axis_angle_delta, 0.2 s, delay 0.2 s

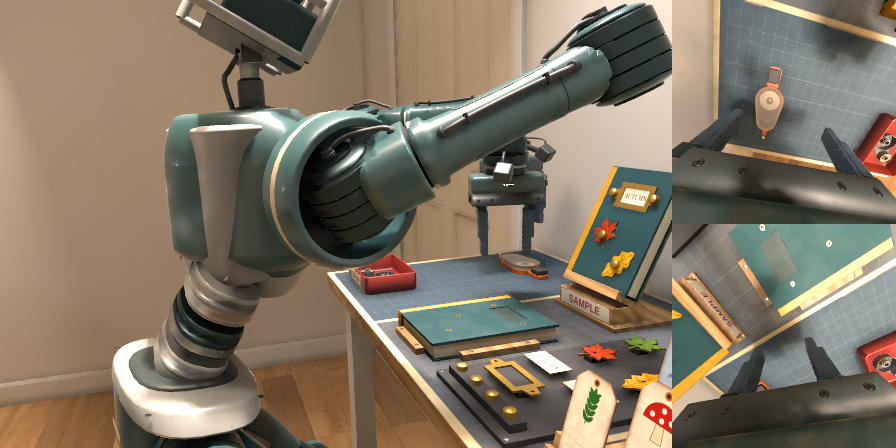R 401 -124 98, 1 0 -100, -82 58 -1, 57. L 541 -5 107, 1 0 -100, -96 27 -1, 110. Base. Camera -267 -760 331, 48 86 -20, 87 -49 -5

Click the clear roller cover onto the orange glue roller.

done
